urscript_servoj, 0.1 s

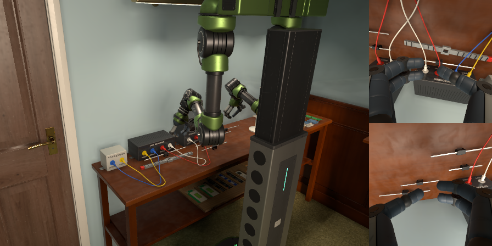R joints 1 -12 122 -37 -96 -93, 421 -287 192, 22 6 -97, 3 100 6, 21, tips 0 -19 130, 12 18 131, -12 18 130. L joints -25 -8 115 -36 -109 -72, 416 124 170, 19 -13 -97, 2 99 -13, 20, tips 0 19 130, 12 -18 130, -12 -18 130. Torso joints 789. Base. Camera -738 1010 820, 73 -58 -37, -61 -79 2
servoj([0.0257, -0.2118, 2.1223, -0.6411, -1.6811, -1.6242]) # right
rq_move(213) # right
set_thumb([0.000, -0.019, 0.130]) # right
set_index([0.012, 0.018, 0.131]) # right
set_middle([-0.012, 0.018, 0.130]) # right
servoj([-0.4427, -0.1416, 2.0038, -0.6246, -1.9031, -1.2613]) # left
rq_move(214) # left
set_thumb([0.000, 0.019, 0.130]) # left
set_index([0.012, -0.018, 0.130]) # left
set_middle([-0.012, -0.018, 0.130]) # left
set_torso([0.789])
set_base([0.000, 0.000, 0.0000])

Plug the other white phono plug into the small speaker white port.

servoj([0.0256, -0.2096, 2.1195, -0.6416, -1.6810, -1.6242]) # right
set_thumb([0.000, -0.020, 0.130]) # right
set_middle([-0.012, 0.019, 0.130]) # right
servoj([-0.4573, -0.2313, 2.1283, -0.6325, -1.9119, -1.2372]) # left
set_middle([-0.012, -0.018, 0.131]) # left
